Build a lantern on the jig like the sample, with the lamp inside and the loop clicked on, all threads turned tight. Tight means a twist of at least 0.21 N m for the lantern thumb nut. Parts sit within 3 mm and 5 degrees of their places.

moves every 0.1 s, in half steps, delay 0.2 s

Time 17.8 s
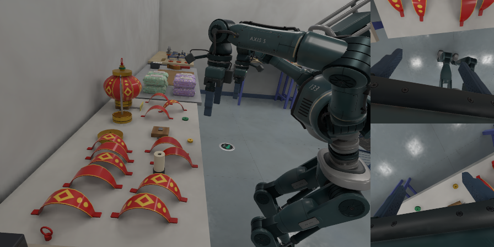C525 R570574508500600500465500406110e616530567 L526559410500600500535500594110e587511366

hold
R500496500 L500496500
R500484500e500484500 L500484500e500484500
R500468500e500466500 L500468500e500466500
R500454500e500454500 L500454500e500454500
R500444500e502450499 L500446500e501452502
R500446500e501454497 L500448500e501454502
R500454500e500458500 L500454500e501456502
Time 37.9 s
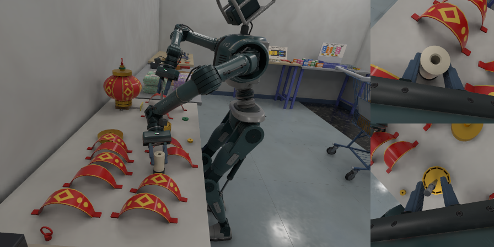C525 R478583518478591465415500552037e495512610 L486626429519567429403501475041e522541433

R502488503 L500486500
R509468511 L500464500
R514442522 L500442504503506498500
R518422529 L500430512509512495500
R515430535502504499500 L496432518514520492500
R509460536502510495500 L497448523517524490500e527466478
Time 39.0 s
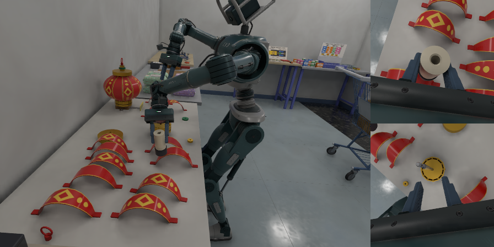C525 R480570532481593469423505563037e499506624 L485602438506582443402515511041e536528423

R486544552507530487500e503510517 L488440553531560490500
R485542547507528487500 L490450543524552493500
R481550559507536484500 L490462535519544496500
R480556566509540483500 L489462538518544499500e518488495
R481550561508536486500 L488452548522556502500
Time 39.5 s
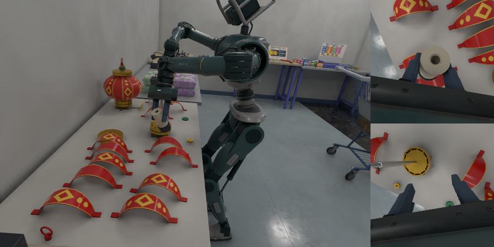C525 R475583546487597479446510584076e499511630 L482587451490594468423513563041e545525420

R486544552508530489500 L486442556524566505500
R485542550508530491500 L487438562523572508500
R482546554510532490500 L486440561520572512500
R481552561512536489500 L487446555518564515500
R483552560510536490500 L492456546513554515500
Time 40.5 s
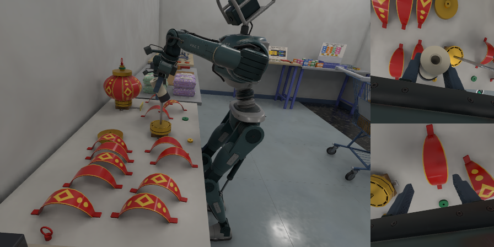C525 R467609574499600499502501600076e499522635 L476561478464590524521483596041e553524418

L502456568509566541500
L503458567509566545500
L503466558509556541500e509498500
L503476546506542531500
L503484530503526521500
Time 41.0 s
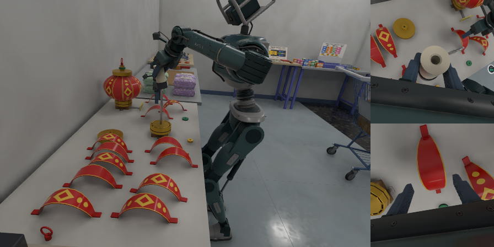C525 R467612575499600499503501600076e499524635 L476550495457572555575494566041e555525417

hold
hold
hold
hold
R500516500 L500500525
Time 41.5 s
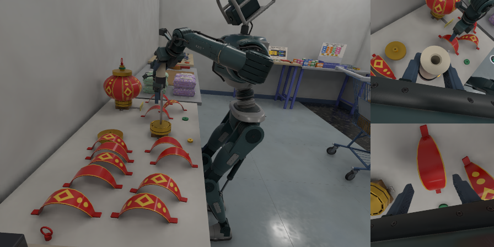C525 R467612575499600499503501600076e499524635 L476548499457567561582500557041e555525417

R500532500 L500500553
R500544500502502499500e493516483 L500500582
R498542501 L499502597
R500540500 L501506587503500501500e434470530
R500534500 L501512564
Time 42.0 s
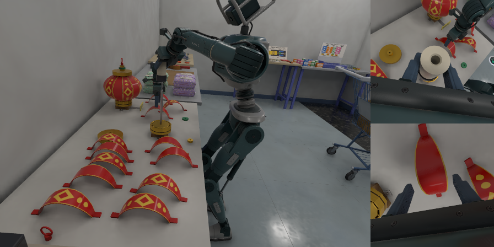C525 R466620575500600500503500600076e497527633 L476549514458568560582500557041e544521421

R500520500 L503520533
L501526511
L500518500
R500500500
hold
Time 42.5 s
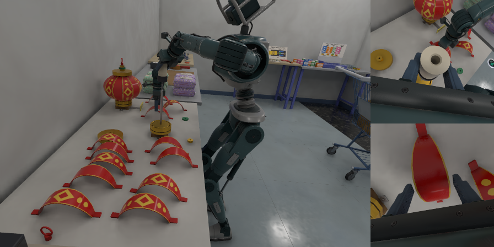C525 R466624575500600500503500600076e497530631 L476553523458567561582500557041e537519424

hold
L500522500
L500548500
L500576500
L499594498
L500604500e489530504
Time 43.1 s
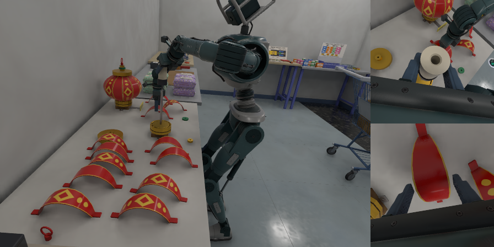C525 R466624575500600500503500600076e497530632 L476560523457567561582500557041e537522424

L500604500
L500602500
L502602499
L500602500
L500598500
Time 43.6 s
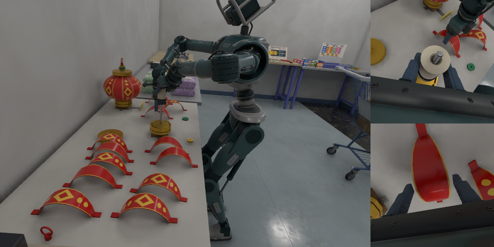C525 R466624575500600500503500600076e497530632 L477586523458566562582500557041e533532425

L500582500
L500562500
L500544500
L500532500
L500516500
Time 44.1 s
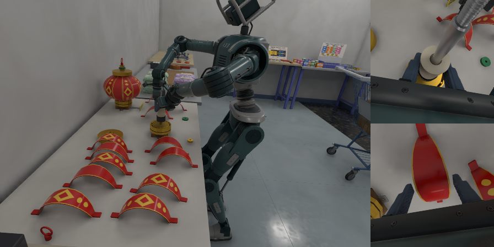C525 R466624575500600500503500600076e497530632 L477608523458567562582499557040e531543427

hold
hold
R500500500500500500481 L500502500500500500528
hold
L500500500
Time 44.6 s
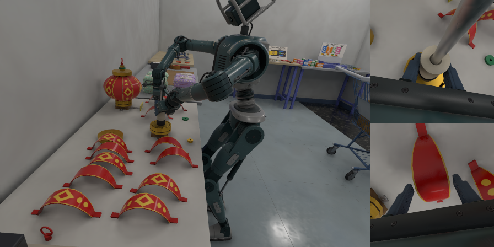C525 R466624575500600500503500600076e497530632 L477611523458566562582500557041e531544427

hold
hold
hold
R500496500500500500496 L501498497
R500478500 L509482483
R500456500498500501500 L521466468
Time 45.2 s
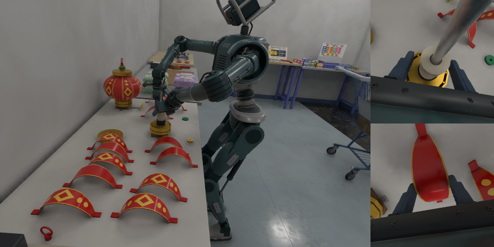C525 R466624575500600500503500600061e497530632 L477611523458566562582500557068e531544427

R501442502493508499500 L532450450499498498500e554448465
R502444503485516497500 L535448439497496495500
R505462504475524496500 L525458442498494492500
R506480506468530493500 L515472450498492488500
R507488508461538488500 L515472457493488479500
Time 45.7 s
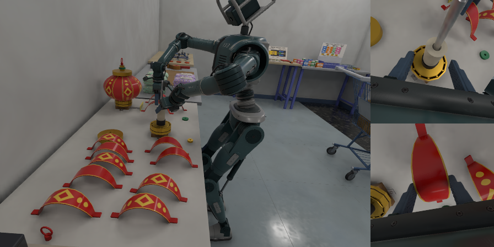C525 R467613575500600492511508599061e501524640 L483601512458568560581499559068e545533419

R508486509454542484500 L520464466491482471460
R509482511452544484500 L523458512491478471460
R508482509455540482500 L522462559490478474460
R503484510461534480500 L516472581491484480466e397468544
R503486510463530479500 L511482576494490485500e405468547
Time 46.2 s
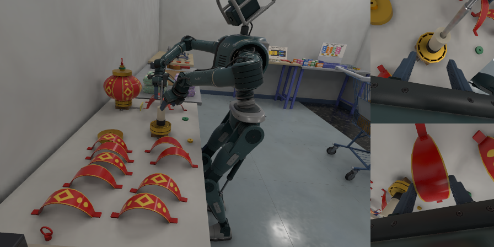C525 R469608577503589455547538580061e512532658 L488592507465579550570487570052e544529420

R508482509458532475500 L509486573497492490500
R509480511456534470500 L509488573497492490500
R505478513454532466500 L514482591494488490500
R505480513456526467500 L520476608492486486500
R505482513462522469500 L529470612492482482500e402458624
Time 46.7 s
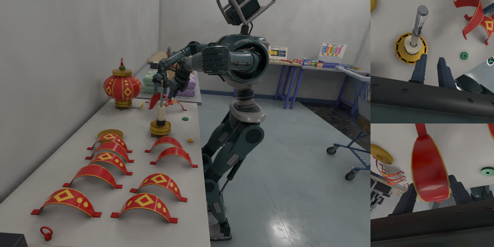C525 R470604580503566425576547544061e523542668 L491587527471586542561483578022e519522435

R507480512463518468500 L537466603491480480500
R509478511459516464500 L541468573490480483500
R509476516453516458500 L537472546491482484500
R507474517451516454500 L523466537487478482500
R505474518455512457500 L510458542486474478500
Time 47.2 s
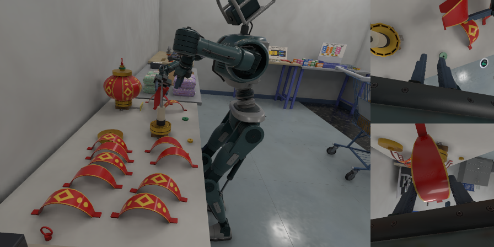C525 R472599584503534406595530514061e530550671 L499579552479593529544482588022e501512463

R504480516463508463500 L485456550484472479500
R502486512474506474500 L459462549485474481500
R500492504485504486500 L447468541488480486500
L446476535491486492500
L434474537491484492500
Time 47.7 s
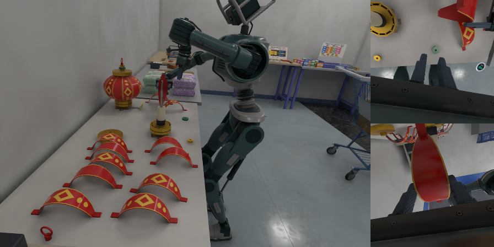C525 R473594588500501400600500500061e533556670 L496569563491599513520489597022e498507482

L421470542489480488500
L424472536489482488500
L440482524492486493500e505498557
L458502512495490498500e503502537
L473518506497494499500e498510522
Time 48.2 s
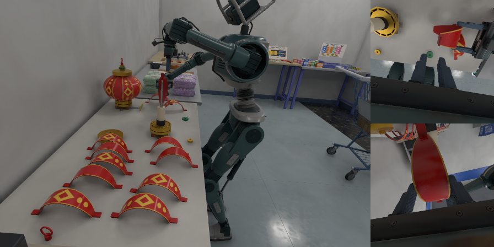C525 R473594588500500400600499500061e533556670 L478563572499600502505498600022e497507499

L488518502
L496508500
hold
L500500500
L498504501
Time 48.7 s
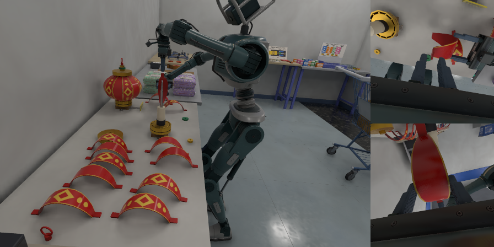C525 R473594588500500400600499500061e533556670 L473565574500600500501500600022e497508502

L498518501
L499534503499502503500
L501538502
L500532500500502500478
L500516500
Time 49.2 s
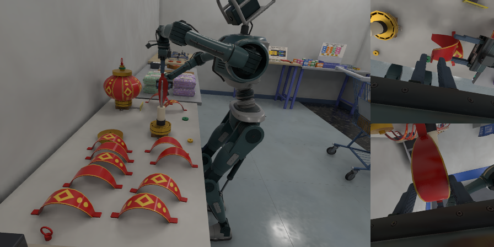C525 R473594588500500400600499500061e533556670 L473570574499600500502500600022e496511502

L500506500500500500500
hold
hold
hold
R500500500500500500515
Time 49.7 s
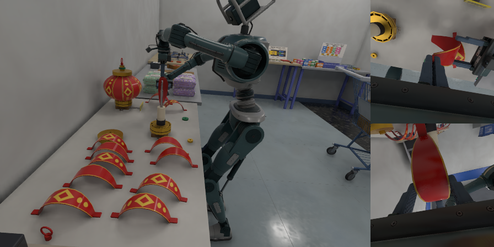C525 R473594588500500400600499500061e533556670 L473573574499600500502500600002e496512502

hold
hold
hold
R500500504 L500500496
R502500524 L504500479500504500500
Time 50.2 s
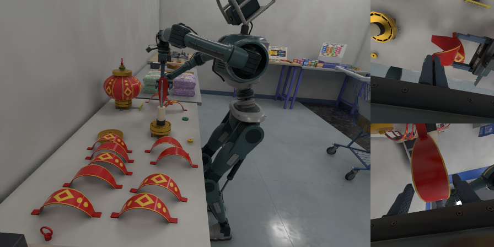C525 R473594588500500400600499500076e533556670 L473573574499600500502500600002e496512502

R501500543502498503500 L511500462500510500500
R504504544509498511500 L520498454500522500500
R507508533517496522500 L529500454500532500500e501490449
R513512518530492536500 L538500449499542498500e504490442
R517514509538488547500 L544500443499546498500
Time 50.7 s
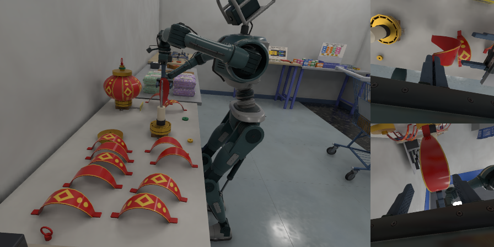C525 R474594595501504400600504501076e535553673 L476573566499600500514500599002e496511492

R518516508544484553500 L544500443499546498500
R518518508548480556500 L543500446499544498500
R517518509545478551500 L543502446499544498500
R517516509543476547500e508466509 L542502444500546500500
R517514509542472545500 L542502444500546500500
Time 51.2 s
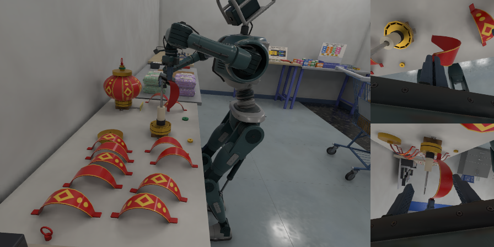C525 R478598598504541409587543523076e540545677 L488573552500600500552500586002e498511476

R518514511543468544500 L543500446499546498500
R519516513544462542500 L539500451499542498500
R520516514546458541500 L531502453499536498500e518500455
R517514514543458536500 L505506451499530498500
R515512514540458530500 L478510448500522500500
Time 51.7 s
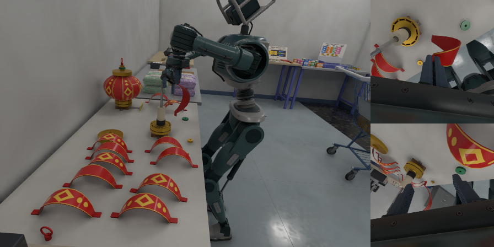C525 R482602601504573432553556564076e540539678 L498573539500600500581500559002e502512462

R514512513542454525500 L458512455500512500500
R517512514545450523500 L454512466
R519512517547446522500 L467506482
R517512518546444520500
R515510514543450515500e460488479
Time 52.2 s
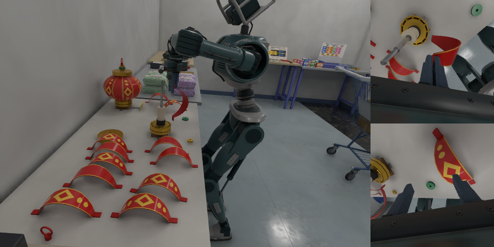C525 R487605605503594467506533594076e535536676 L491576528501600500588499547002e506516453

R512510514534458508500 L501500502
R508522509524470505500
R507536505514482501500
R505528502507492501500
hold
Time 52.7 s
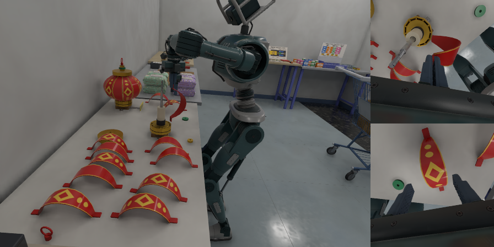C525 R490611608500600498466501594076e528536672 L491576527500600500588500547002e506516454

R500502500
hold
R500504500 L499500498
R500516500 L493500495
R500532500 L486502492
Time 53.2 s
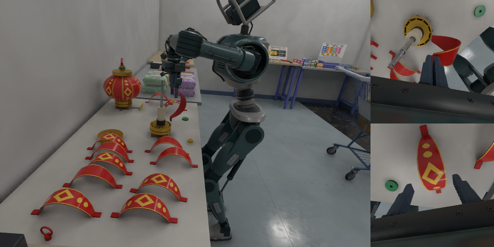C525 R490612608499600499466500594076e527536671 L491576527500600500588500547002e506516453

R500542500 L488506495
R498544501 L494510497
R498540501 L500518500
R500534500 L500524500
R500520500 L500526500
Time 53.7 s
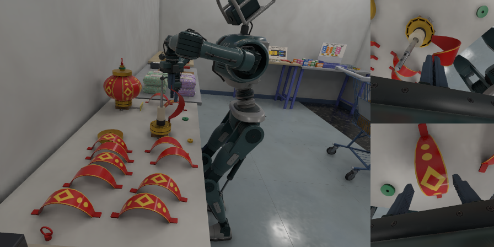C525 R490622608500600499466500594076e526540670 L489578526500600500588500547002e506517453

L500526500
L502516499
hold
L500500500
hold
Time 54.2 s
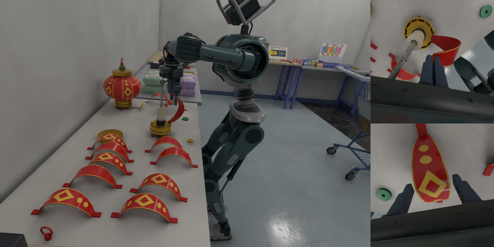C525 R490625608500600499466500594076e525542669 L489583526500600500588500547002e505520453

R500500500500500500482 L500500500500500500512
hold
hold
hold
hold
hold
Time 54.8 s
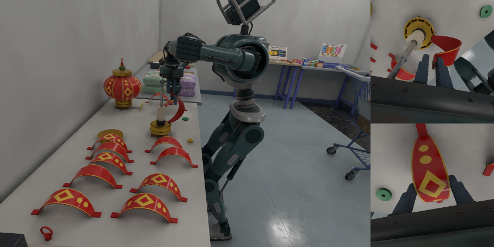C525 R490625608499600499466500594061e525542669 L489583526500600500588500547014e505520453

R500496500500500500496 L500496500
R500476500 L500478500
R499452498498502501500 L499458503e504474503
R497442495492510498500 L495450512e500470512
R495448491484520495500 L493456525e491476525
R492464486475532493500 L487468542500498500500e482482542
R487478482467540491500 L483478555500494500500e477484557
